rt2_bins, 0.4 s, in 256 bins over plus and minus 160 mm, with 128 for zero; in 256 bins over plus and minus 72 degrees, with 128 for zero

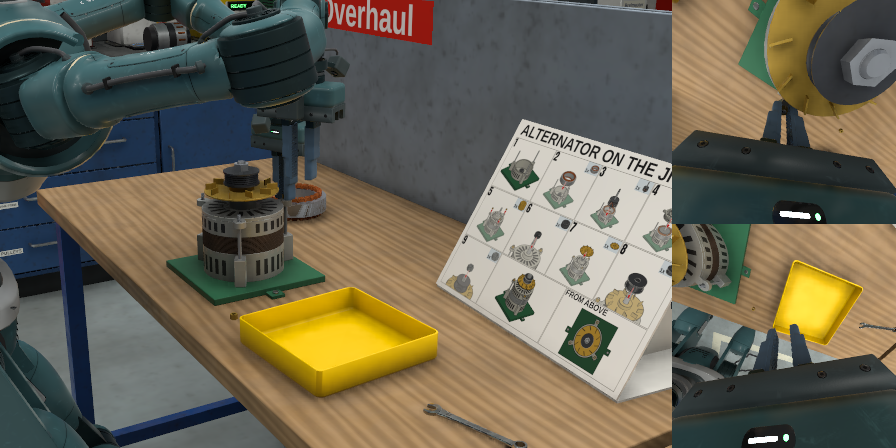R 389 -211 238, 0 0 -100, 65 -76 0, 18. L 470 30 133, 0 0 -100, -45 89 0, 9. Base. Camera -105 -1289 547, 43 85 -31, 89 -45 1

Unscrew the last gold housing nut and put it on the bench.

0 128 128 128 128 128 128 214 129 128 128 128 127 210 255 128 128 128
